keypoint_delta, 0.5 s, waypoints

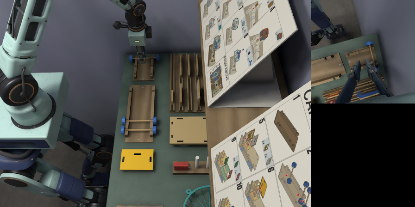R -122 949 900, 1 100 8, 4 -8 100, 19. Base. Camera 1024, -6 82 57, 100 7 0

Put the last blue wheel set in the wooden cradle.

R500518540502500503502499503 B500500500
